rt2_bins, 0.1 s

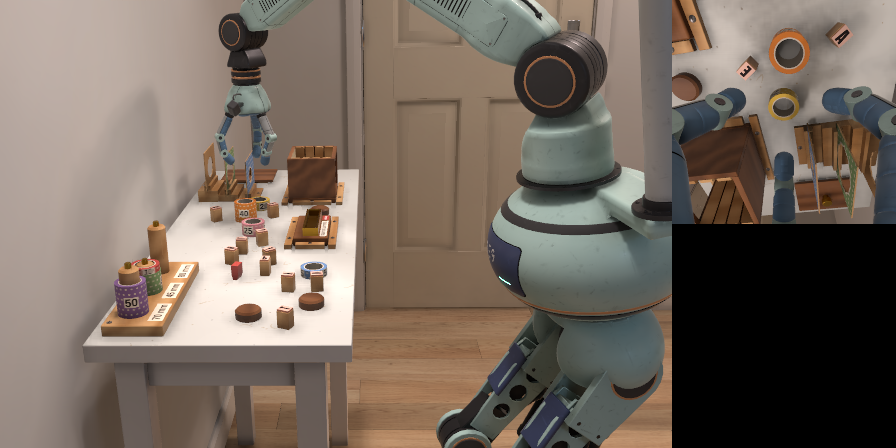R 457 -402 128, 0 0 -100, 66 -75 0, 66, tips 0 -41 146, 35 21 147, -36 21 147. Camera 489 1165 501, -12 -94 -32, -99 14 -2

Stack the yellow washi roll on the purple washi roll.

0 124 119 117 128 128 126 135 128 128 128 128 128 128 128 128 128
